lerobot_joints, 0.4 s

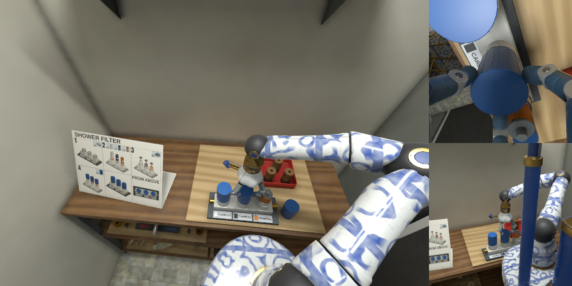R joints 54 60 85 130 -69 67 122, 394 63 158, 0 0 -100, 62 -78 -1, 53, tips 0 -35 146, 29 16 146, -30 17 146. Torso joints 557. Base. Head 4 47. Camera 20 157 821, 68 5 -73, 8 -100 0
{"j1.pos": 53.6, "j2.pos": 60.0, "j3.pos": 84.6, "j4.pos": 130.2, "j5.pos": -68.8, "j6.pos": 67.1, "j7.pos": 122.3, "grip.pos": 37, "thumb_x.pos": 0.0, "thumb_y.pos": -35.2, "thumb_z.pos": 146.3, "index_x.pos": 29.4, "index_y.pos": 16.5, "index_z.pos": 146.4, "middle_x.pos": -29.6, "middle_y.pos": 17.1, "middle_z.pos": 146.5, "t1.pos": 556.5, "forward.pos": 0.0, "left.pos": 0.0, "turn_left.pos": 0.0, "pan.pos": 4.5, "tilt.pos": 47.1}

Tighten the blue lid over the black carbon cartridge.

{"j1.pos": 54.3, "j2.pos": 59.9, "j3.pos": 85.9, "j4.pos": 129.9, "j5.pos": -67.7, "j6.pos": 67.7, "j7.pos": 117.4, "grip.pos": 41, "thumb_x.pos": 0.0, "thumb_y.pos": -38.2, "thumb_z.pos": 146.4, "index_x.pos": 32.5, "index_y.pos": 18.9, "index_z.pos": 146.5, "middle_x.pos": -32.0, "middle_y.pos": 18.8, "middle_z.pos": 146.5, "t1.pos": 556.5, "forward.pos": 0.0, "left.pos": 0.0, "turn_left.pos": 0.0, "pan.pos": 4.5, "tilt.pos": 47.1}
